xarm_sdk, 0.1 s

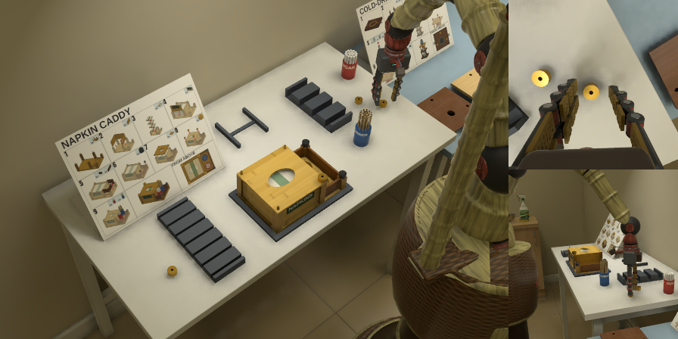R 652 -121 43, 1 -1 -100, -25 -97 0, 45. Base. Camera -621 863 1447, 61 -25 -75, -38 -92 0
arm.set_servo_cartesian([651.6, -121.4, 42.9, 179.8, -0.6, -14.3])
arm.set_gripper_position(293)
base.move(0.0, 0.0, 0.0)

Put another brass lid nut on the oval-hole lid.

arm.set_servo_cartesian([649.8, -119.0, 22.8, 179.6, -0.5, -14.1])
